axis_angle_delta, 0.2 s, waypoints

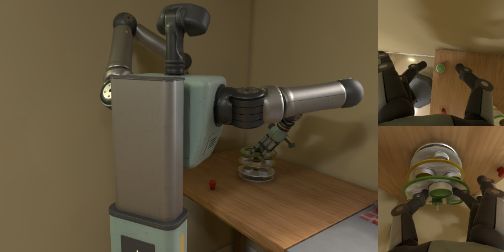R 593 -206 149, 18 47 -86, -93 37 1, 45, tips 0 -33 145, 23 77 145, 0 30 146, -23 84 143. L 498 276 300, 24 44 -87, 87 -49 0, 59, tips 0 40 145, 23 -101 131, 0 -38 147, -23 -102 129. Base. Camera -836 -468 582, 88 41 -22, 42 -91 1

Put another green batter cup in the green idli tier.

right position: 0.0 0.0 0.0; gripper: 4.6; thumb: 0.0 0.0 0.0; index: 0.0 0.0 0.0; middle: 0.0 0.0 0.0; ring: 0.0 -0.1 0.1
left position: 0.0 0.0 0.0; rotation: -1.00 0.08 0.00 0.1; gripper: 6.0; thumb: 0.0 0.0 0.1; index: 0.0 -0.3 -0.3; middle: 0.0 0.0 0.0; ring: 0.0 0.0 0.0
base: 0.0 0.0 0.0
